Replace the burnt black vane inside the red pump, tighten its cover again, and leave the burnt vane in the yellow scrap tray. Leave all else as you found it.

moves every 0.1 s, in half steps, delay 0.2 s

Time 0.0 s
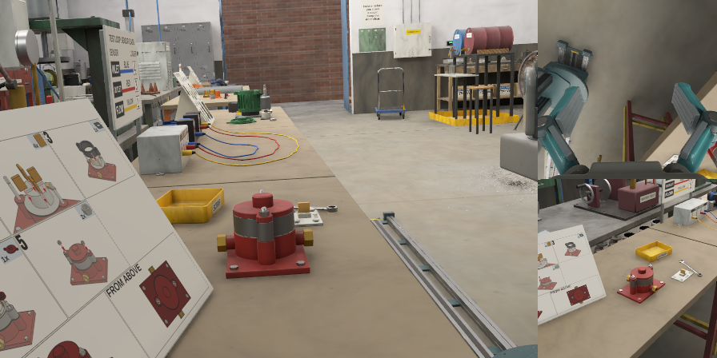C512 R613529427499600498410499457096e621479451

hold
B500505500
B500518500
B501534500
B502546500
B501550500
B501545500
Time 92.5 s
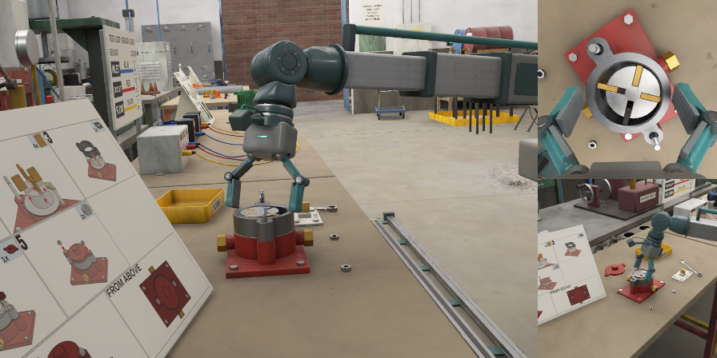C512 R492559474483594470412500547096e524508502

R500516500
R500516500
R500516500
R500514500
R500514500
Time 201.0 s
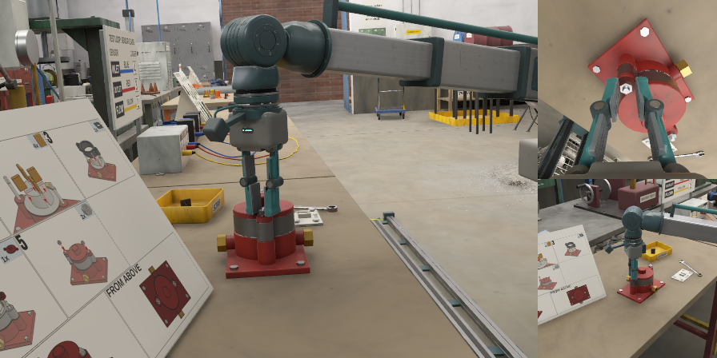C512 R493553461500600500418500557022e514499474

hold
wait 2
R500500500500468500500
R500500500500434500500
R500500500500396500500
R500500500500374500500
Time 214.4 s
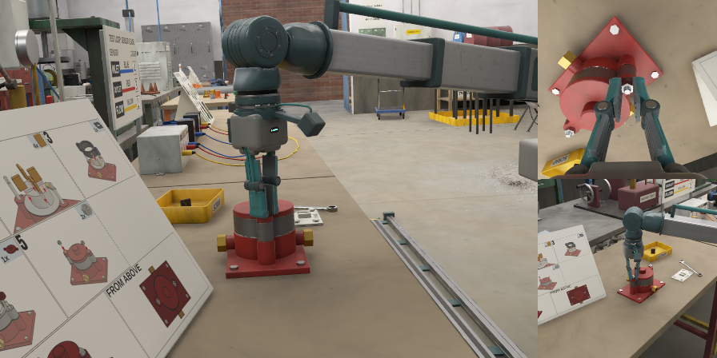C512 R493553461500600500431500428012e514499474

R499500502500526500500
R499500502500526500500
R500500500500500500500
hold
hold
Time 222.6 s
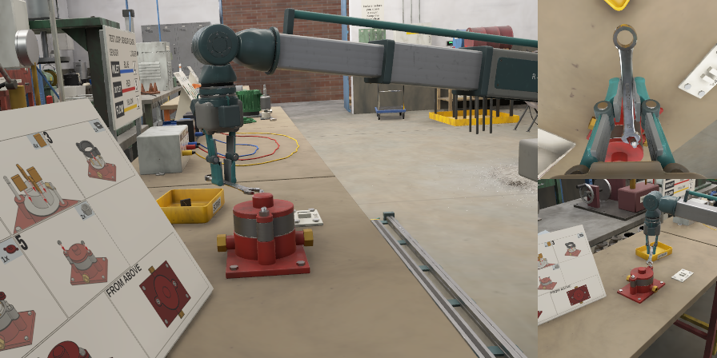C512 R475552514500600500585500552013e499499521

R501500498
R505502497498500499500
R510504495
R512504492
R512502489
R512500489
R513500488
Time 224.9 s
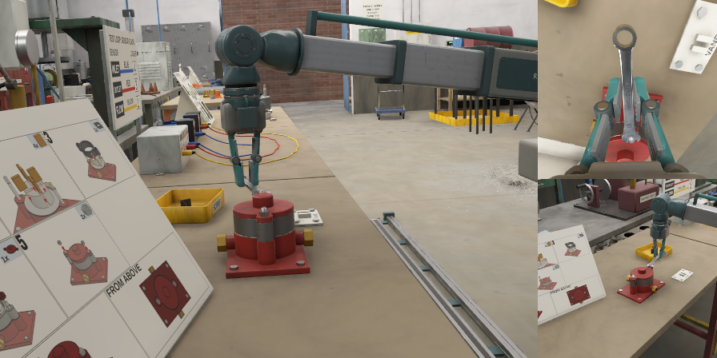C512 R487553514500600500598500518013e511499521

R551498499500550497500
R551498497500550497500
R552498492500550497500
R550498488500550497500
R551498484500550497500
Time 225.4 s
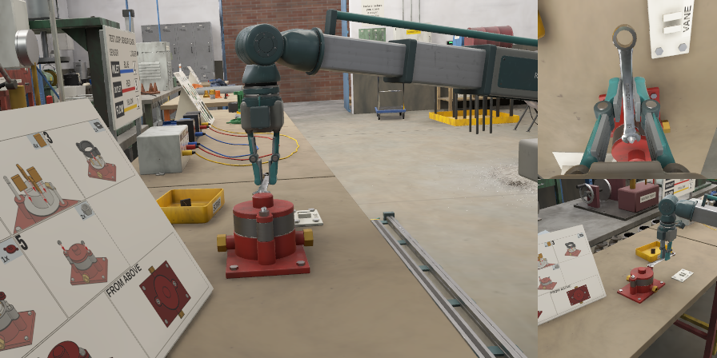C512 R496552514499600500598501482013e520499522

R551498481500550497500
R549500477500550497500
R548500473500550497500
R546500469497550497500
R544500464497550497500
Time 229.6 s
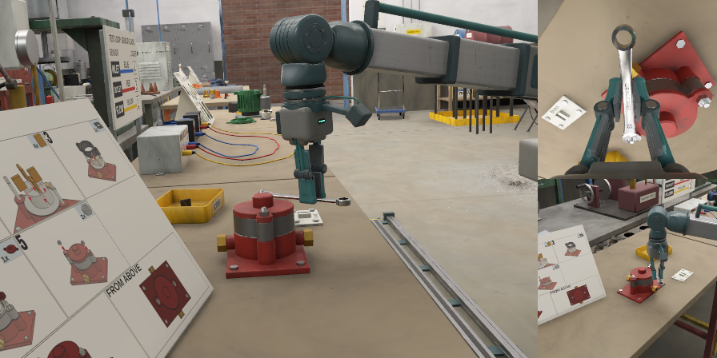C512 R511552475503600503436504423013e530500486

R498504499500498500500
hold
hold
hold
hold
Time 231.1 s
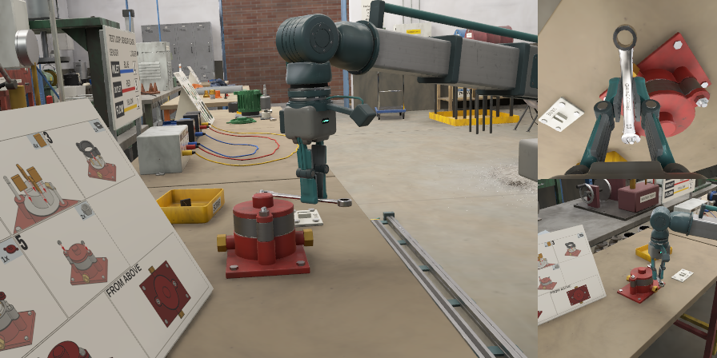C512 R513552474500600500438500422013e534499487

hold
hold
hold
hold
R500480500
R500460500
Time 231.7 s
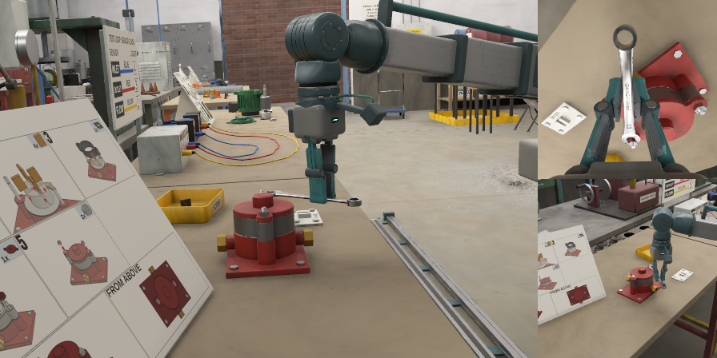C512 R516552473500600500439500421013e536499487

R499442504500496500500
R496438507500486500500
R492454515500460500500
R490474521500432500500
R487492524500410500500
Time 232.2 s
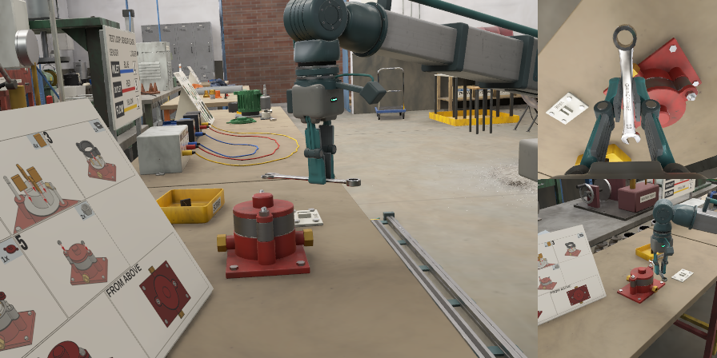C512 R515543474500600500444500417013e536491487

R487500524500400500500
R489502522502398501500
R490504521502396501500
R489502522502396501500
R489504522500396500500
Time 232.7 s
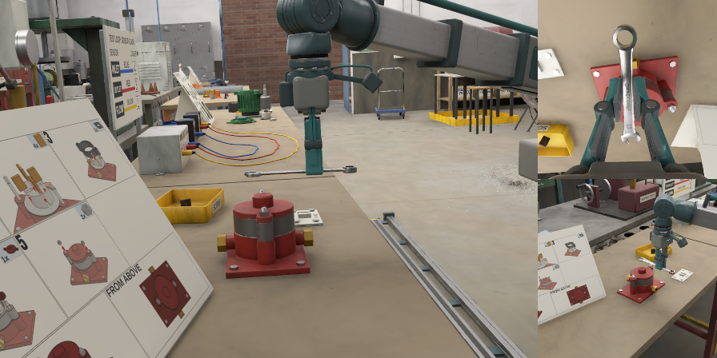C512 R513542479500600500507500400013e534490491

R487504524500396500500
R487508524500398500500
R490522521500418500500
R491536516500444500500
R495546512500470500500
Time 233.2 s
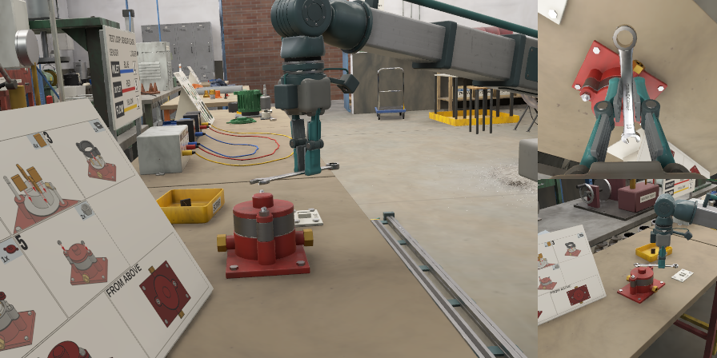C512 R510544483500600500569500428013e532492495

R498548506
R500536503
hold
hold
hold
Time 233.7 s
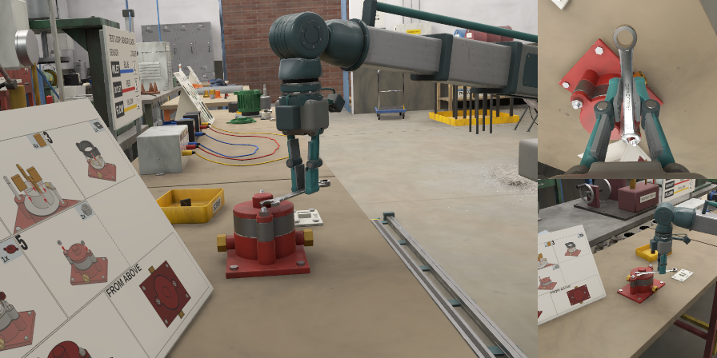C512 R510551485500600500578500437013e531498496

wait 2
R498502499
R498506496
R497506492
R496504489
R495502488
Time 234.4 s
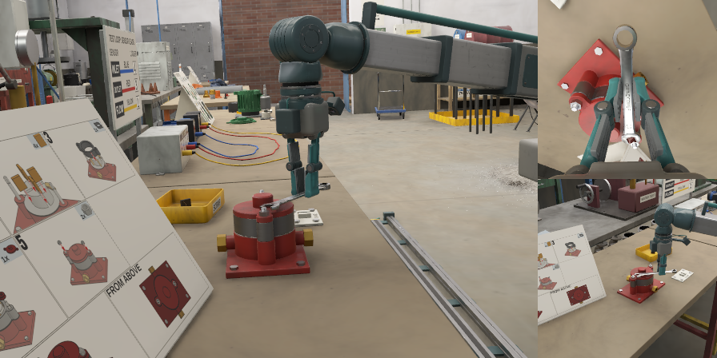C512 R510552484500600500578500437013e531499496

R495500488
R495500488
R495500488
R495500488
R495500488
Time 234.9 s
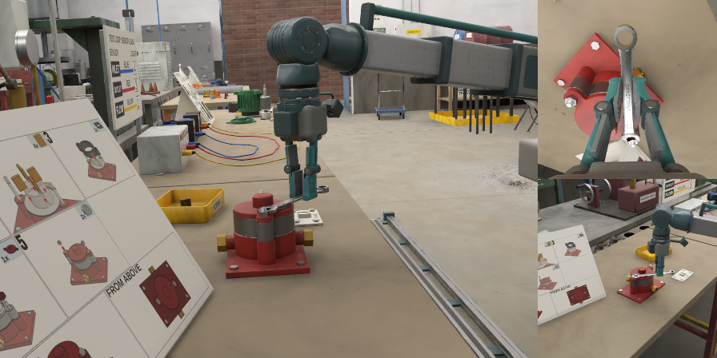C512 R509553482500600500578500437013e530500494

hold
hold
hold
hold
R504500495500506500500
R509500492500514500500
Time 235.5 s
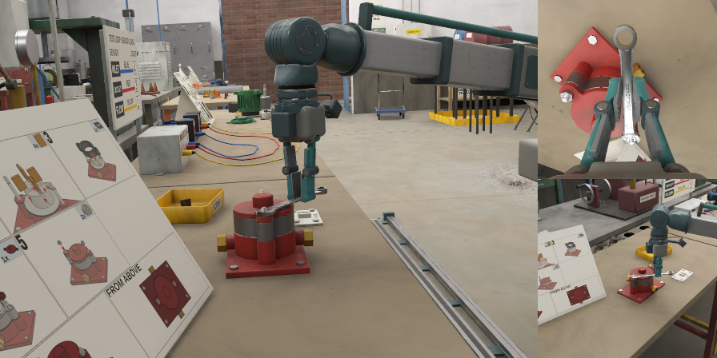C512 R508553480500600500578500437013e529500492

R516500485500524500500
R520498480500534500500
R524498473500542500500
R526498467498546499500
R527500463498550499500
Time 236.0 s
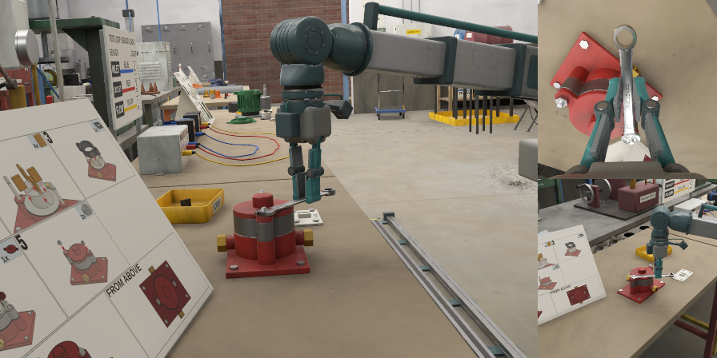C512 R510553478500600501569501427013e531500491

R526500459497552500500
R523500456497552500500
R518498455498552499500
R515498452498552499500
R512498450498552499500
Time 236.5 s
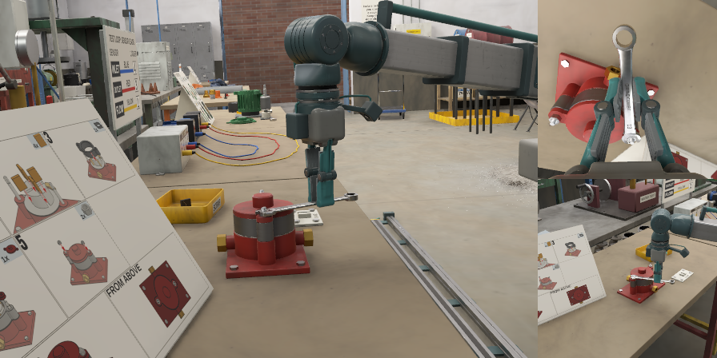C512 R515553470499600501536501407013e536500483

R508498448497552500500
R505498449497552500500
R501498448497552500500
R496498446497550500500
R492498445497550500500
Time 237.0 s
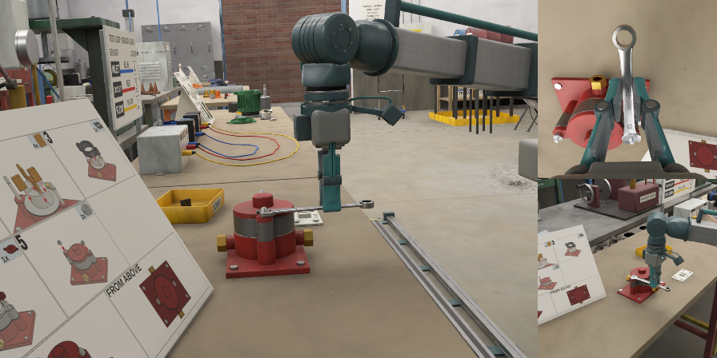C512 R517553462500600502501502400013e537500475

R489498445496552502500
R485498444496552502500
R481498446496552502500
R475498446494552500500
R471498448494552500500
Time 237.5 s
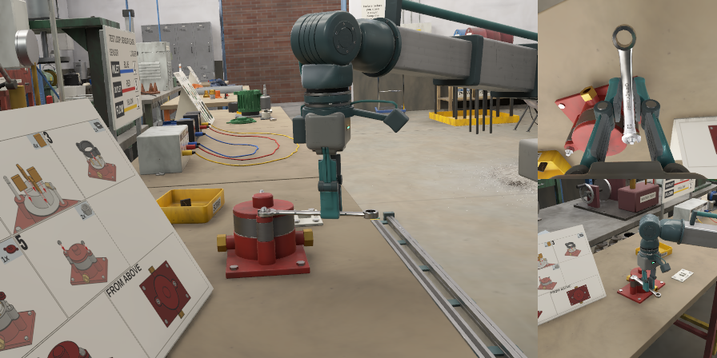C512 R516553453500600502466502406013e536500467

R467498450496552502500
R463498451496550502500
R460498454496550505500
R456498456496550505500
R452498458496552505500
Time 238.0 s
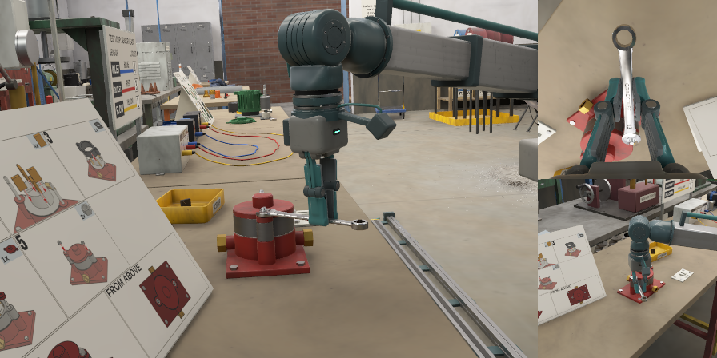C512 R512553445502600502435503424013e530500460

R449498461496552505500
R445498465496552505500
R443498468498552506500
R439498473498552506500
R436498476498552506500
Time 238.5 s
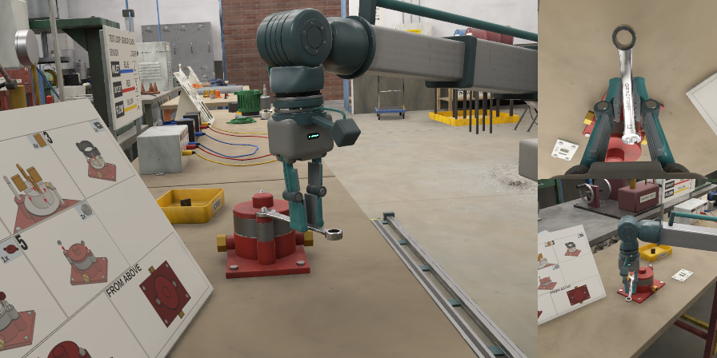C512 R505553440503600501412503452013e523500454

R435498480499552507500
R432498486499552507500
R431498490499552507500
R429498496499552507500
R428498501499552507500
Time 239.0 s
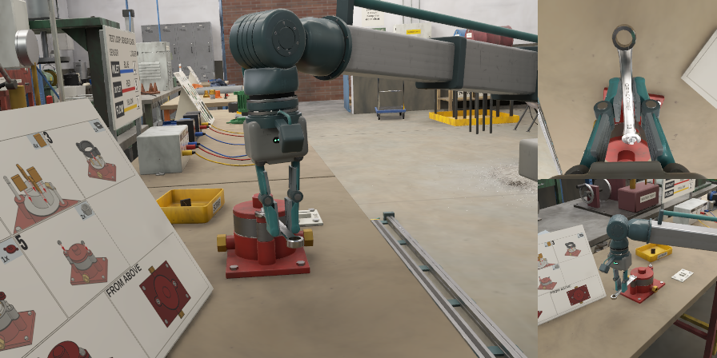C512 R497553437503600500401503485013e515499452

R428498506501552508500
R434498509501546508500
R440498511502538507500
R450498512502526507500
hold
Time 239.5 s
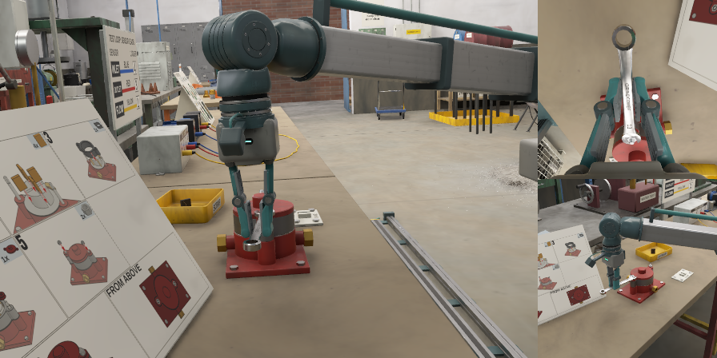C512 R489553437503600499402503517013e507499452

R465498509
hold
hold
hold
R467498511502506507500
R463498512502510507500
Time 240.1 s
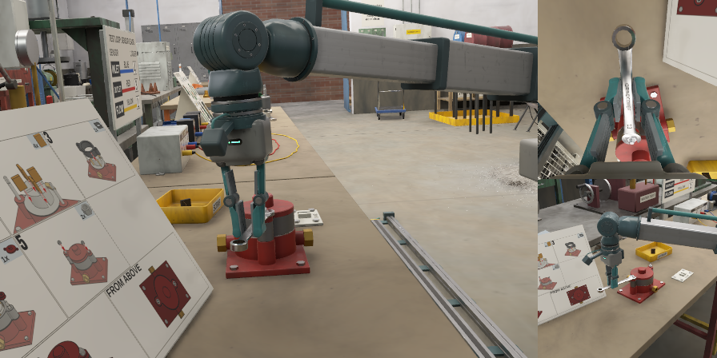C512 R488553437504600499403504523013e506499452

R458498514502514507500
R458498514503516508500
R457498516503516508500
R459498517503516508500
R459498517503516508500
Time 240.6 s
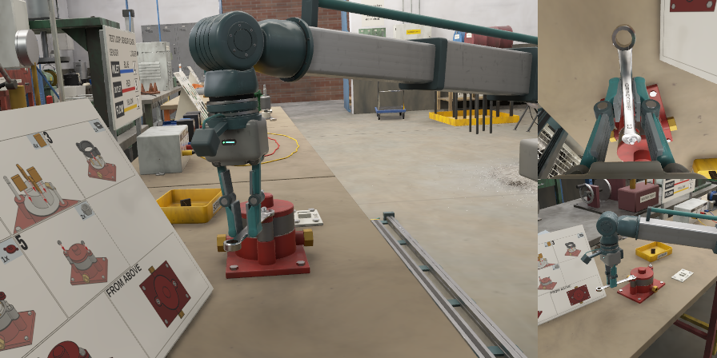C512 R487553437504600499404504529013e504499452

R457498518503516508500
R459498520503516508500
R459498520503516508500
R499502502500498500500
hold
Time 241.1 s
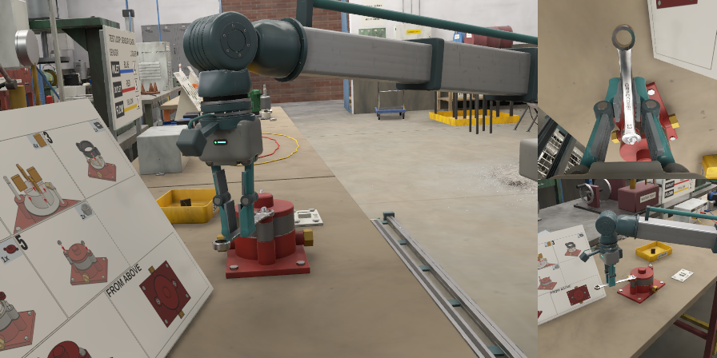C512 R484553438503600499408503539013e502499453

hold
R500502503500496500500
hold
hold
R503500503502492504500
R507498501502486507500
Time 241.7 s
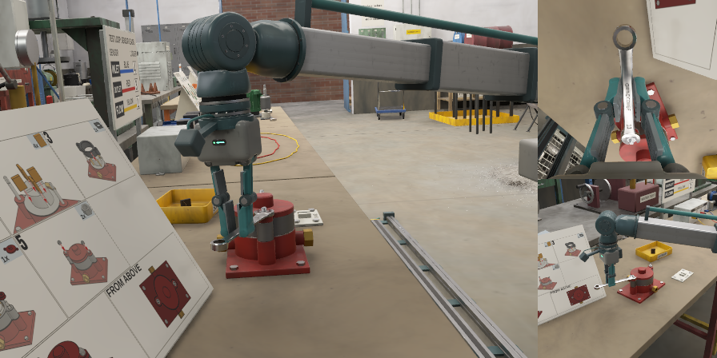C512 R484553438504600499407504538013e503499453

hold
R504498498502492504500
R499498492
R498498485
R497498476
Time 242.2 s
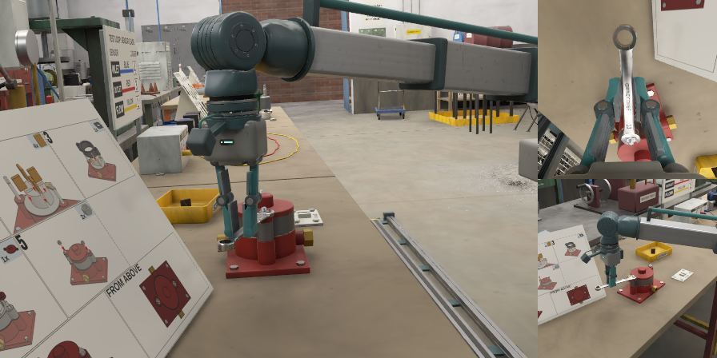C512 R486553437500600499405501532013e506499452

R497498473
hold
R499498489
hold
hold
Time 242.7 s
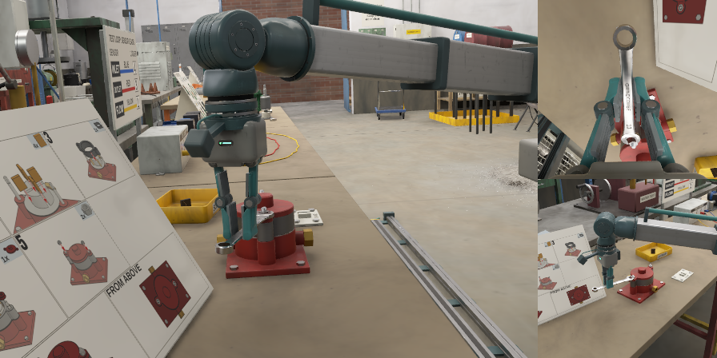C512 R485553433500600500405500532013e505499448

hold
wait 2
R500478500
R500454503
R502432513500498503500
R508428531499492504500
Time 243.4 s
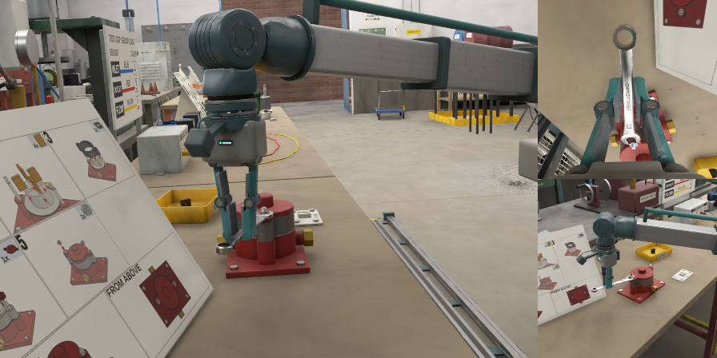C512 R485551433500600500405500532013e505496448

R517450571496478510500
R527480609494464516500
R535506639493448523500
R537516655493438529500
R539522659495434533500
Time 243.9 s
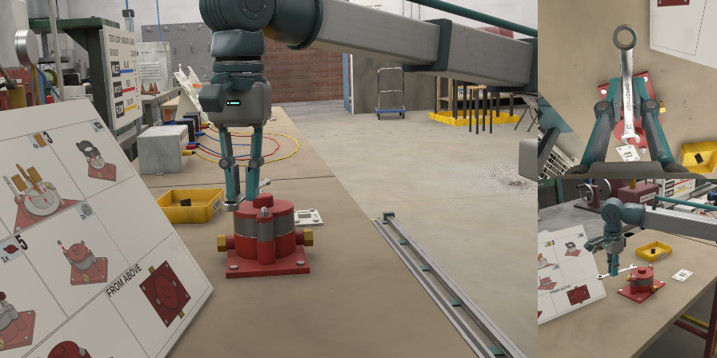C512 R487541442496600498403496523013e510489457

R539524659498434536500
R539526659502438534500
R540526657503444530500
R540526660508450518500
R540528660513454506500
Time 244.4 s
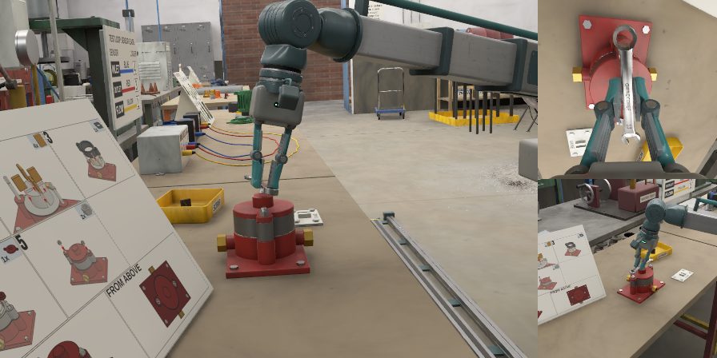C512 R495546473477597489405475480013e529495492

R542530659519450493500
R542530659525444487500
R543532660527436481500
R545532661527432476500
R546534660525432474500
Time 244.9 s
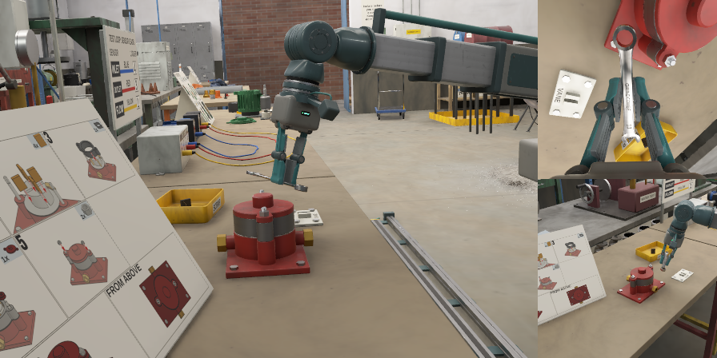C512 R504552508479597489422476443013e539501525

R544536656521438476500
R539550638516450479500
R530564611512462484500
R519574572
R510572540
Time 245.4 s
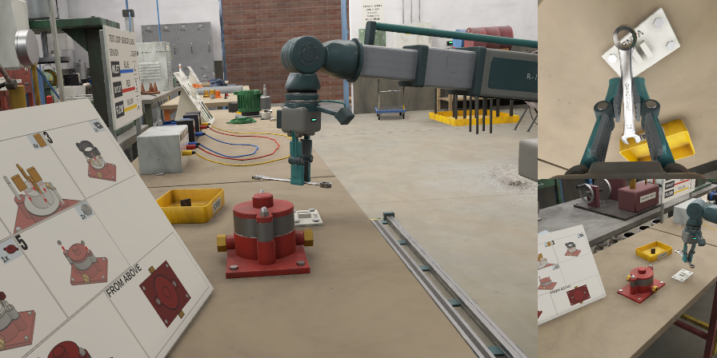C512 R512560539496600498451496413013e539507546

R505550518501496498500
R502528507
hold
hold
hold
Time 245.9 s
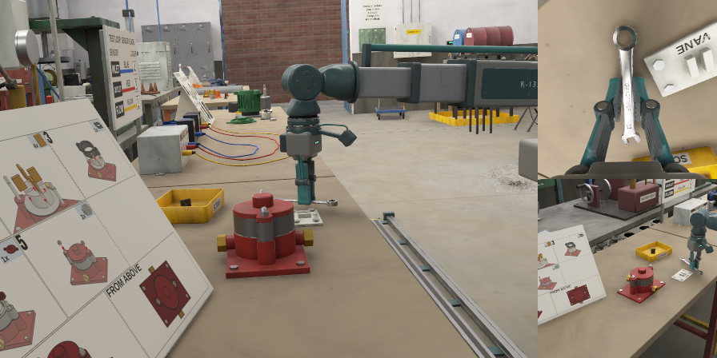C512 R514571546500600500457500410013e539516550

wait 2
R500504500
R500508500
R501512498
R503512500
hold
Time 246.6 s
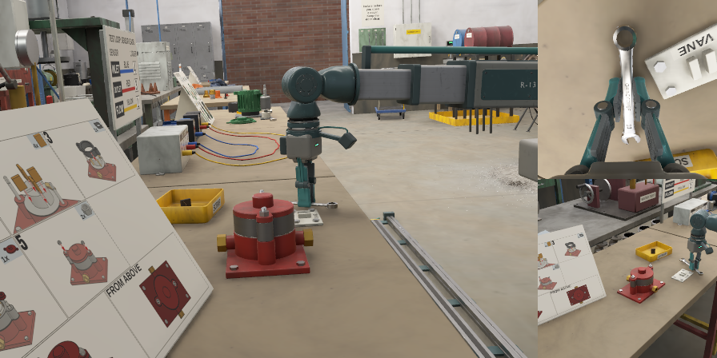C512 R514572546500600500457500410013e539517550

hold
hold
R500502500500500500510
R500502500500500500506
hold
hold
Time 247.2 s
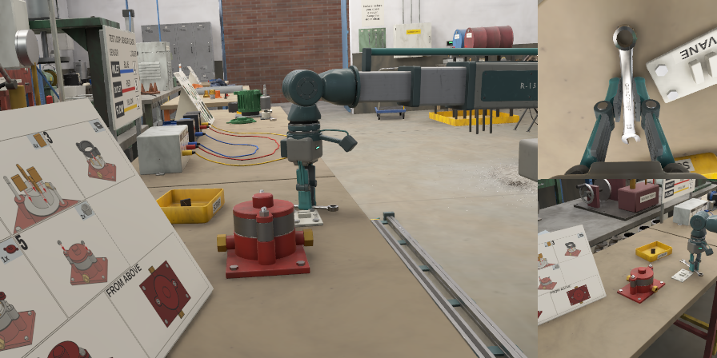C512 R514573546500600500457500410015e539518550

R500496500
R500480500
R503458500500500500540
R514430502500500506540
R530408505498500511540
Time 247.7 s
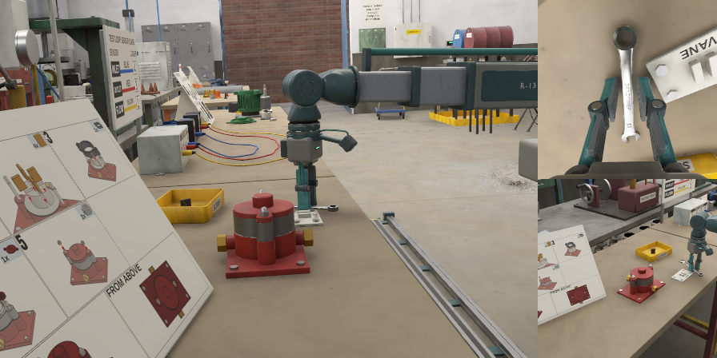C512 R514572546500600500457500410019e539515550

R546390508496500523540
R559382512495500530540
R563380513494500534540
R563386513494500534540
R553404509495500527530
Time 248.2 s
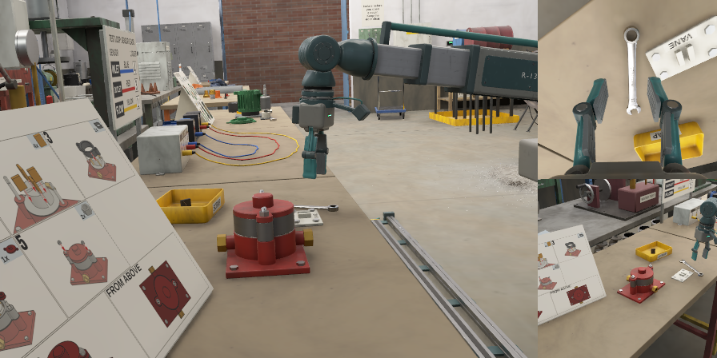C512 R522552547488599498457493410060e555499553

R542428507496500520500
R524456503
hold
hold
R500498500
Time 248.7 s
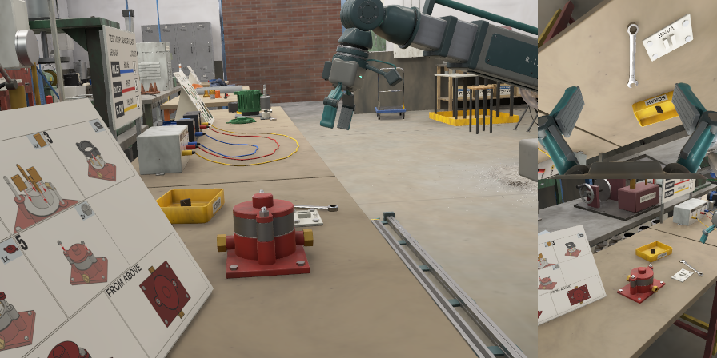C512 R530536549473596495459484410096e569490556

hold
hold
hold
hold
hold
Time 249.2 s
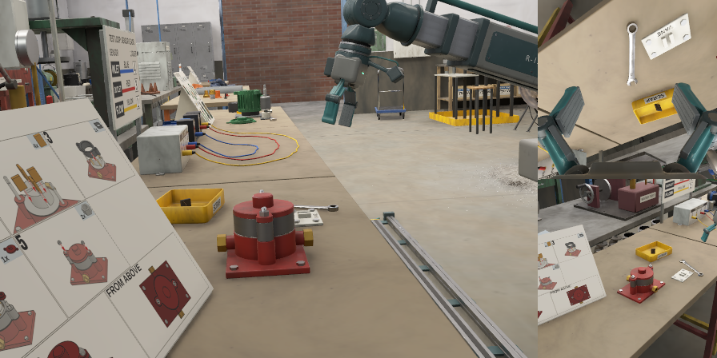C512 R531536549472596495459483410096e570489556

hold
hold
hold
hold
hold
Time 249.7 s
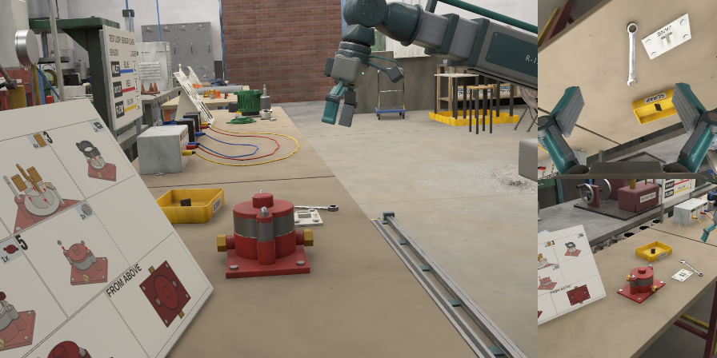C512 R531536549472596495459483410096e570489556

done
